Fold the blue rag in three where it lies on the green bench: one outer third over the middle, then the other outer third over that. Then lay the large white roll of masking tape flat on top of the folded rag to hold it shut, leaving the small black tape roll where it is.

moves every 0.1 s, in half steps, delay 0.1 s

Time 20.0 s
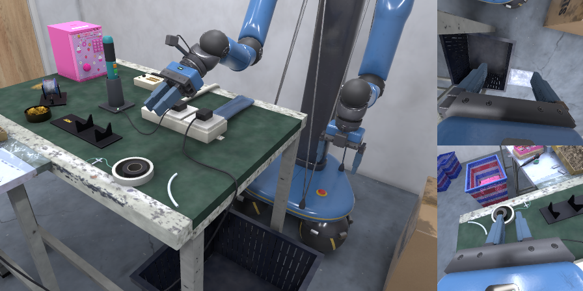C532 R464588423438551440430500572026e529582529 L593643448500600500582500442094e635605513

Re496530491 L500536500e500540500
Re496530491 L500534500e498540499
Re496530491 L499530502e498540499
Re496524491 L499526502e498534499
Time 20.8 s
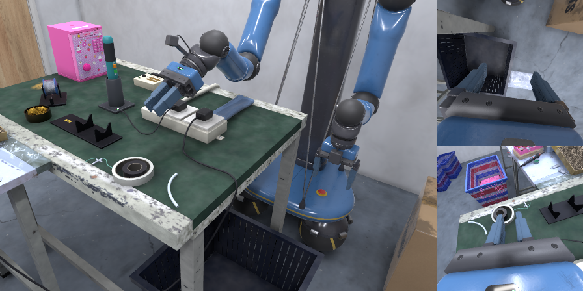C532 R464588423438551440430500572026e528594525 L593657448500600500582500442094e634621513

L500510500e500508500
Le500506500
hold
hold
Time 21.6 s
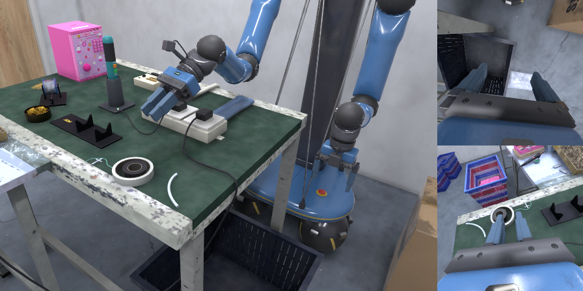C532 R460593420438550440430500572026e527594524 L593659448500600500582500442094e634623513

R446562450
R452558456497500501500
R461550464
R474544477
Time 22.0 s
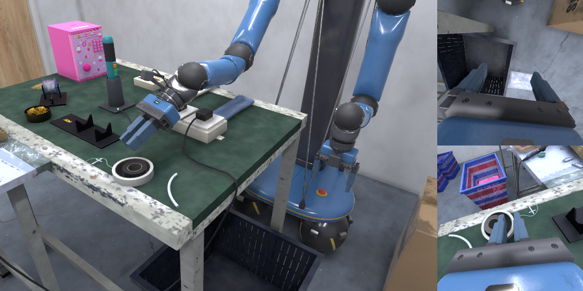C532 R449606409438550440430500572019e521584518 L593659448500600500582500442094e634623513

R485538486
R491530492
R494522494
hold
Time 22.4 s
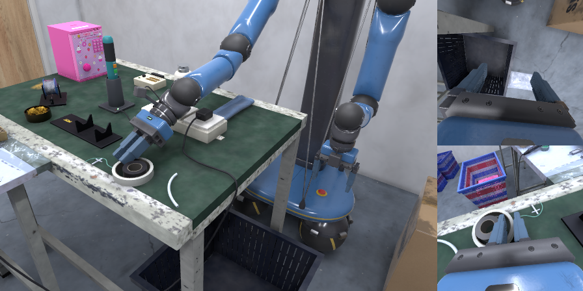C532 R446615406438550439430500572019e517574513 L593659448500600500582500442094e634623513

R500502500
hold
hold
R500500500500500500496
hold
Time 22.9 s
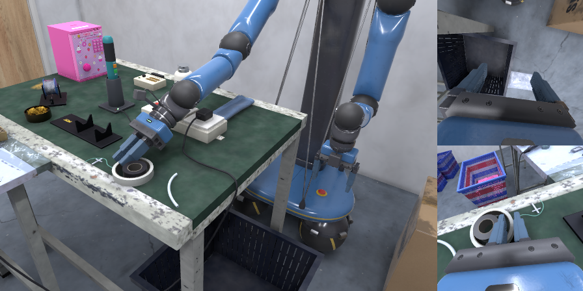C532 R446615406438549439430500572019e517574513 L593659448500600500582500442094e634623513

hold
R500500500500500500496
hold
R500500500500500500497
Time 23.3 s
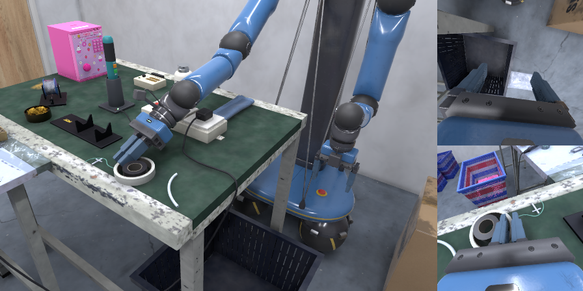C532 R446615406438549439430500572012e517573512 L593659448500600500582500442094e634623513

hold
hold
R500500500500500500497
hold
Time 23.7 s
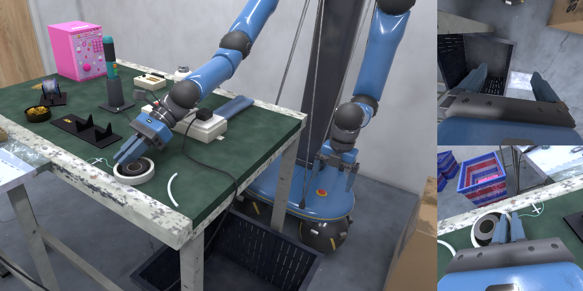C532 R446615406438549439430500572011e517573512 L593659448500600500582500442094e634623513

hold
R500474500
R501448503
R507428511
R517420525
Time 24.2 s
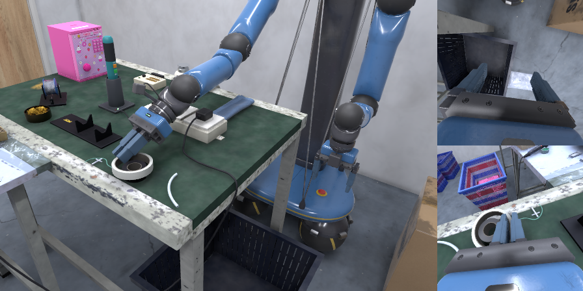C532 R446609406438550439430500572010e517575513 L593659448500600500582500442094e634623513

R532434544500502500500
R543454560
R550464571500506500500
R555466582500508500500
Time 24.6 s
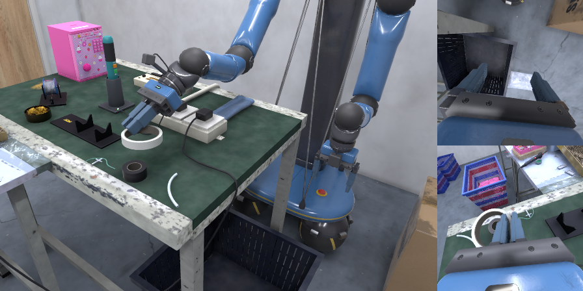C532 R454594417437550440431500572010e524591523 L593659448500600500582500442094e634623513

R559476587500510500500
R560488589502514501500
R561496590502516501500
R560500592500516500500
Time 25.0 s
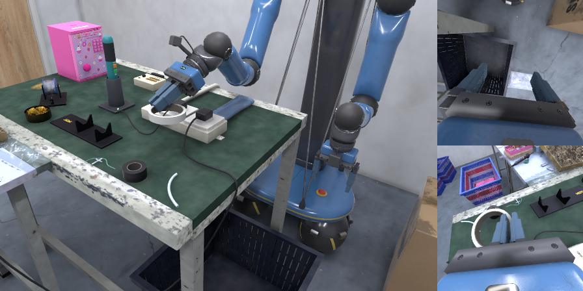C532 R467590437432550446437500578010e533604533 L593659448500600500582500442094e634623513

R560500592500514500500
R560500592500514500500
R560502592500516500500
R561502590500516500500
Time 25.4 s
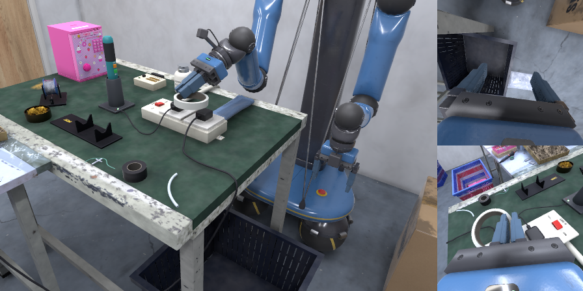C532 R479590455428550452444500583010e539611542 L593659448500600500582500442094e634623513

R561500590500516500500
R560500592500516500500
R560510589502514501500
R557524586502514501500
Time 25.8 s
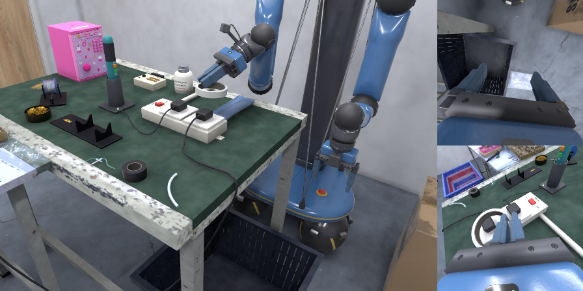C532 R494590478423549461455501589010e549619558 L593659448500600500582500442094e634623513

R551540577500514500500
R543554567500514500500
R534552555500512500500
R527542540
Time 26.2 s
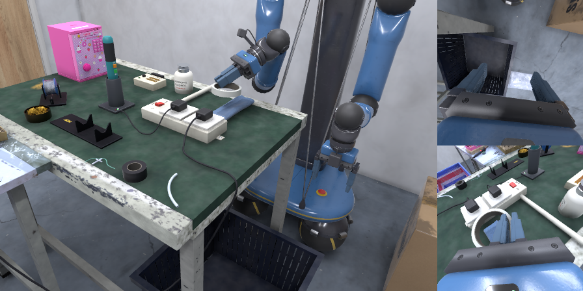C532 R505599494419549468463500593010e553623575 L593659448500600500582500442094e634623513

R516528524
R506512509500502500500
R502502501
hold
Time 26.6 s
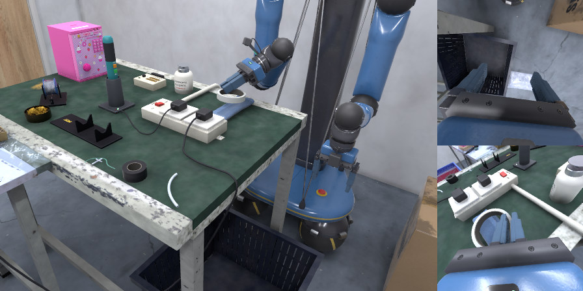C532 R508604498418549470465501594010e553624580 L593659448500600500582500442094e634623513

hold
R500508500
R501520498
R502524497
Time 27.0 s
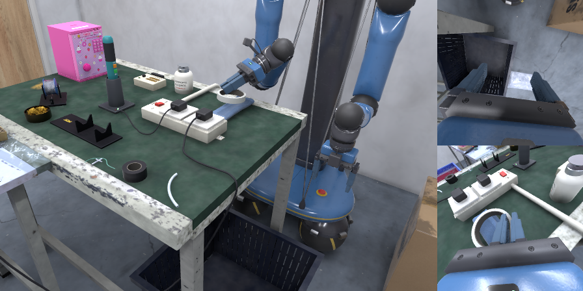C532 R508605498418549470466500594010e553624580 L593659448500600500582500442094e634623513

R502522497
R501518498
R503514499
R501510498
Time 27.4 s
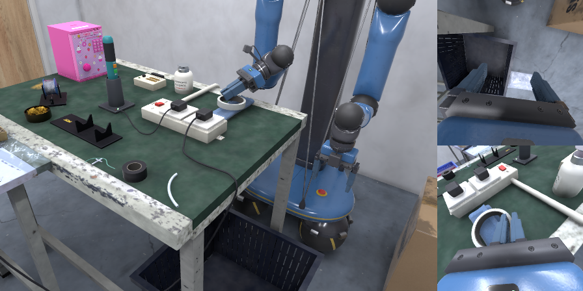C532 R509610497418549470466500594010e553624583 L593659448500600500582500442094e634623513

hold
R500500500
hold
R500500500500500500514
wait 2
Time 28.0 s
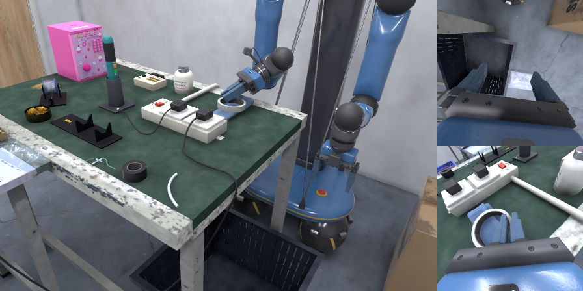C532 R509611497418549470466500594010e553624583 L593659448500600500582500442094e634623513

hold
hold
hold
hold
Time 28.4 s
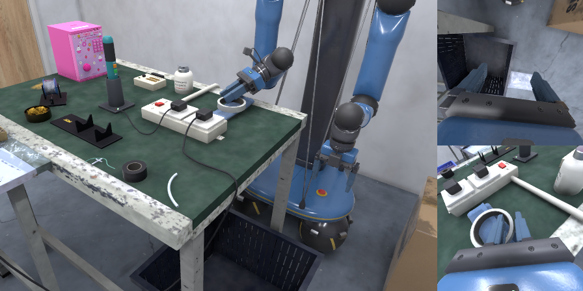C532 R509611497418549470466500594024e553624583 L593659448500600500582500442094e634623513

R500486500
R500466500
R503448502
R510434504
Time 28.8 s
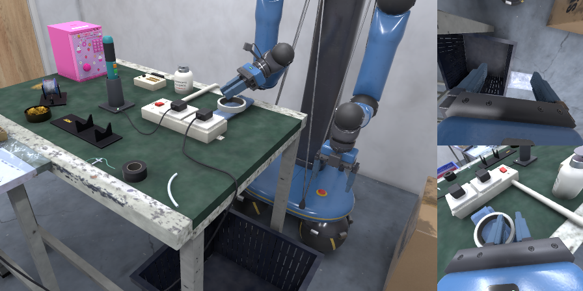C532 R509605497418549470466501594024e553624579 L593659448500600500582500442094e634623513

R522422507
R538414514
R546418517
R546426517
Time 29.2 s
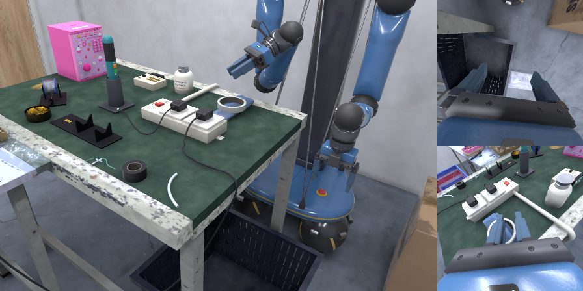C532 R515589500419549470465501594024e555622569 L593659448500600500582500442094e634623513

R530450512
R511480505
R502496501
hold
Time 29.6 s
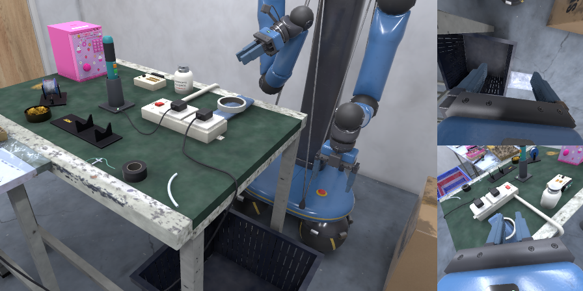C532 R520580502419550470466500594024e559620560 L593659448500600500582500442094e634623513

hold
hold
hold
hold
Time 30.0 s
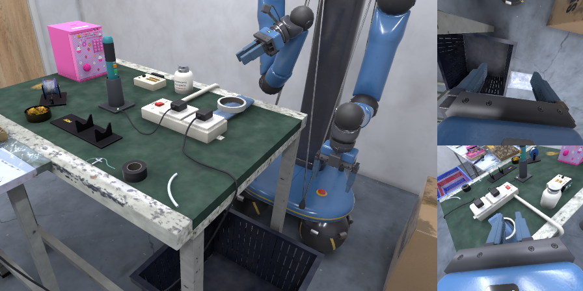C532 R521580502418549470466500594024e559620560 L593659448500600500582500442094e634623513

hold
hold
hold
hold
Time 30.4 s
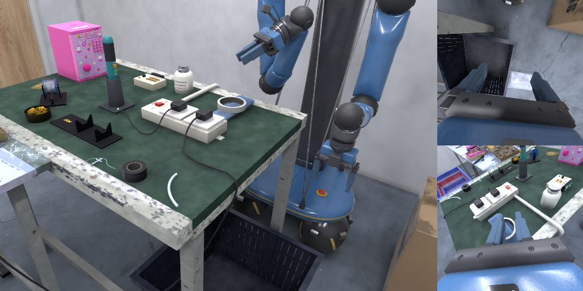C532 R520580502418549470466500594024e559620560 L593659448500600500582500442094e634623513

done
